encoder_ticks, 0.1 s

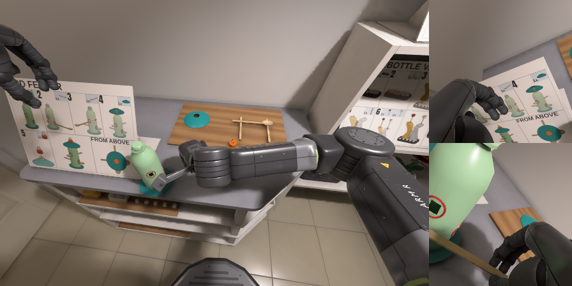R joints 85 15 -89 117 33 -81 77, 429 92 64, 14 8 -99, 87 46 16, 6, tips 14 36 124, 24 57 125, 6 58 125, -10 42 57, -22 41 53. L joints 152 70 -102 119 92 -99 59, 399 330 344, 0 0 -100, -97 -26 0, 40, tips 15 -19 124, 24 -75 126, 7 -74 125, -10 -40 66, -21 -39 59. Torso joints 204. Base. Camera 142 5 506, 66 2 -75, 3 -100 0
3010,2214,1032,3383,2421,1128,2923,6,14,36,124,24,57,125,6,58,125,-10,42,57,-22,41,53,3781,2850,890,3400,3093,924,2723,40,15,-19,124,24,-75,126,7,-74,125,-10,-40,66,-21,-39,59,204,0,0,2048

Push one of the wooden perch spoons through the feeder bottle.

3009,2210,1032,3384,2417,1116,2933,0,15,44,122,23,55,124,6,53,123,-10,42,57,-21,41,53,3781,2850,890,3400,3093,924,2723,40,15,-19,124,24,-75,126,7,-75,125,-10,-40,66,-21,-39,59,204,0,0,2048
